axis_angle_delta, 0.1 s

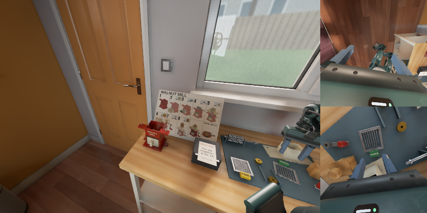R 200 -705 78, -10 13 -99, 85 53 -1, 49. L 268 469 426, 0 0 -100, 50 -87 0, 110. Base. Head -21 29. Camera 114 -33 500, 82 -32 -48, -36 -93 0

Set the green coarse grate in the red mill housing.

right position: 0.0 0.2 -1.9
left position: 0.0 0.0 0.0
